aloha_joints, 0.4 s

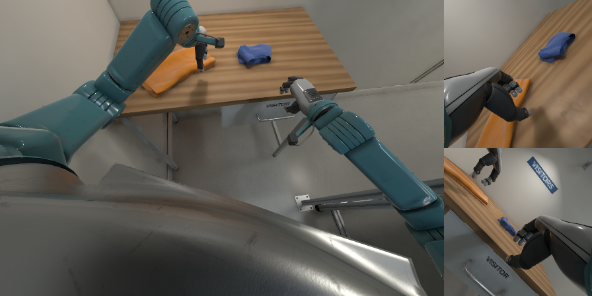R joints 43 40 -53 125 6 -53 43, 531 -79 910, 50 20 -84, 72 45 54, 36, tips 15 21 124, 21 72 126, 4 72 125. L joints 57 32 -38 112 21 -101 52, 576 221 943, 10 2 -100, -97 -24 -10, 40, tips 15 -20 124, 21 -74 125, 4 -75 125. Torso joints 253. Base. Camera 147 18 1284, 39 12 -91, 30 -96 0
[0.991, 0.560, -0.657, 1.951, 0.371, -1.761, 0.914, 0.41, 0.015, -0.020, 0.124, 0.021, -0.074, 0.125, 0.004, -0.075, 0.125, 0.759, 0.696, -0.932, 2.182, 0.101, -0.918, 0.759, 0.37, 0.015, 0.021, 0.124, 0.021, 0.072, 0.126, 0.004, 0.072, 0.125, 0.253, 0.000, 0.000, 0.000]

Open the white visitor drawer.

[0.991, 0.560, -0.658, 1.951, 0.371, -1.761, 0.914, 0.41, 0.015, -0.020, 0.125, 0.021, -0.075, 0.125, 0.004, -0.074, 0.125, 0.322, 0.658, -0.689, 1.950, -0.397, -0.239, 0.850, 0.37, 0.015, 0.021, 0.124, 0.021, 0.072, 0.126, 0.004, 0.073, 0.125, 0.253, 0.000, 0.000, 0.000]
